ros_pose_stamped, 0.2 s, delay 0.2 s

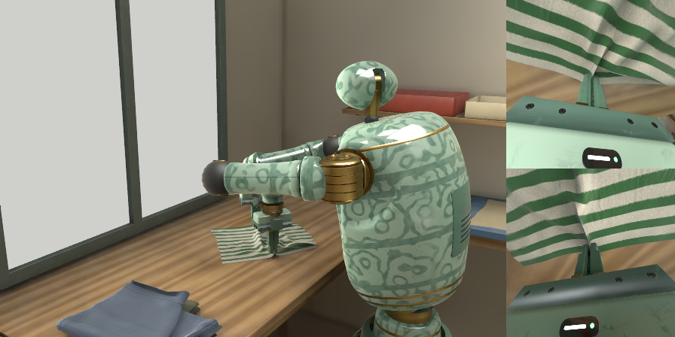R 606 -174 25, 0 0 -100, 72 70 1, 2. L 427 13 27, -1 -1 -100, -61 -79 1, 2. Base. Camera -359 1364 685, 52 -82 -25, -85 -53 -1
right_pose: {position: {x: 0.6059, y: -0.1736, z: 0.0250}, orientation: {x: 0.388, y: 0.922, z: 0.003, w: 0.001}}
right_gripper: {position: 0.0025}
left_pose: {position: {x: 0.4274, y: 0.0130, z: 0.0268}, orientation: {x: 0.946, y: -0.323, z: -0.003, w: 0.004}}
left_gripper: {position: 0.0025}
base: {forward: 0.0000, left: 0.0000, turn_left: 0.000}

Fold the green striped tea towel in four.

right_pose: {position: {x: 0.6041, y: -0.1784, z: 0.0716}, orientation: {x: 0.401, y: 0.916, z: 0.000, w: -0.001}}
right_gripper: {position: 0.0000}
left_pose: {position: {x: 0.4248, y: 0.0129, z: 0.0730}, orientation: {x: 0.922, y: -0.386, z: -0.002, w: 0.004}}
left_gripper: {position: 0.0000}
